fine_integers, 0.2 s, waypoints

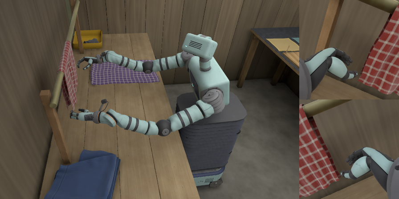R 837 -205 1048, 57 77 -28, 82 -54 19, 29, tips 12 19 104, 18 60 105, 3 60 105. L 837 197 1036, 57 -77 -28, -82 -53 -19, 29, tips 13 -19 104, 18 -60 105, 4 -60 105. Base. Camera 618 1116 1893, -13 -74 -66, -99 15 4
83657,-20515,104782,-18681,-11847,-15546,2889,1245,1852,10437,1762,6001,10549,313,6000,10521,83688,19720,103637,18669,-11935,15487,2861,1279,-1855,10439,1776,-5975,10518,396,-5978,10493,0,0,0

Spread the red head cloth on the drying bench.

84621,-19001,103587,-18700,-11843,-15552,2881,1242,1861,10437,1768,6017,10517,344,6049,10531,84668,18225,102330,18683,-11925,15486,2870,1292,-1826,10412,1776,-5959,10515,373,-6019,10477,-2,5,0
